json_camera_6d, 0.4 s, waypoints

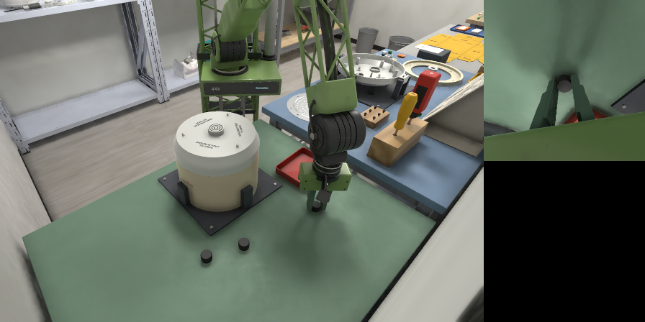R 193 122 755, -1 76 65, -100 -1 0, 24. Base. Camera 585, 0 -75 -66
{"arm": {"position": [0.193, 0.122, 0.755], "rotation": [-0.009, 0.653, -0.757, -1.000, -0.011, 0.003], "gripper": 0.024}, "base": [0.000, 0.000, 0.000]}

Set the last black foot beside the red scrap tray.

{"arm": {"position": [0.193, 0.122, 0.755], "rotation": [-0.009, 0.653, -0.757, -1.000, -0.010, 0.002], "gripper": 0.048}, "base": [0.000, 0.000, 0.000]}
